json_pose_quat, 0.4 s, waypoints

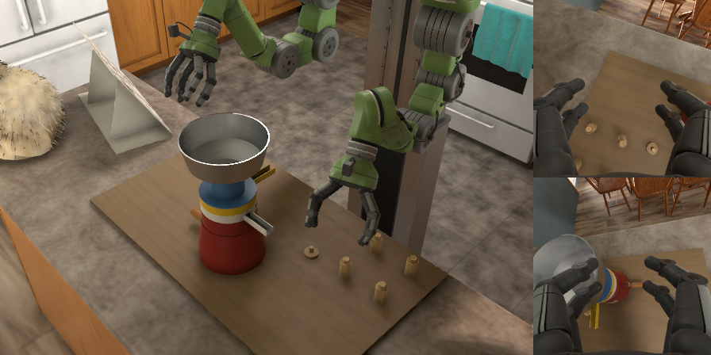R 605 -120 384, 65 20 -73, 0 -96 -27, 57, tips 18 -37 146, 18 36 147, -18 36 147, -18 -36 147. L 572 321 246, 60 21 -77, 33 -94 0, 95, tips 19 56 146, 18 -55 147, -18 -56 147, -18 56 146. Base. Camera 1249 840 1057, -53 -57 -63, -72 69 -1
{"right": {"position": [0.605, -0.120, 0.384], "rotation": [0.127, -0.930, 0.046, -0.342], "gripper": 0.057, "thumb": [0.018, -0.037, 0.146], "index": [0.018, 0.036, 0.147], "middle": [-0.018, 0.036, 0.147], "ring": [-0.018, -0.036, 0.147]}, "left": {"position": [0.572, 0.321, 0.246], "rotation": [0.055, -0.927, -0.160, -0.335], "gripper": 0.095, "thumb": [0.019, 0.056, 0.146], "index": [0.018, -0.055, 0.147], "middle": [-0.018, -0.056, 0.147], "ring": [-0.018, 0.056, 0.146]}, "base": [0.000, 0.000, 0.000]}

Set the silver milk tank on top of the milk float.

{"right": {"position": [0.595, -0.196, 0.333], "rotation": [0.047, -0.935, 0.082, -0.341], "gripper": 0.059, "thumb": [0.018, -0.038, 0.146], "index": [0.018, 0.037, 0.147], "middle": [-0.018, 0.037, 0.146], "ring": [-0.018, -0.037, 0.147]}, "left": {"position": [0.572, 0.320, 0.246], "gripper": 0.096, "index": [0.018, -0.056, 0.147], "middle": [-0.018, -0.055, 0.146]}}
